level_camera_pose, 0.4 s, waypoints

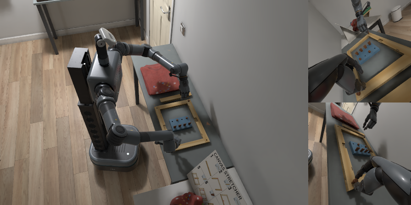R 152 1523 784, 2 100 -1, 50 0 87, 2, tips 17 31 124, 24 56 126, 6 44 68, -13 41 61. L 237 1471 1190, 1 100 -1, -25 1 97, 12, tips 16 -27 123, 25 -66 125, 6 -44 75, -13 -41 66. Base. Camera 1575, 1 79 61, 100 -2 0
R538881446502600499550500587002t500500500i500500500m500500500r500500500 L559868547501600499475501597012t500500500i500500500m500500500r500500500 B500500500

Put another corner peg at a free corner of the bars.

R538882446502600499550500587000t502505499i500493498 Lt500500501
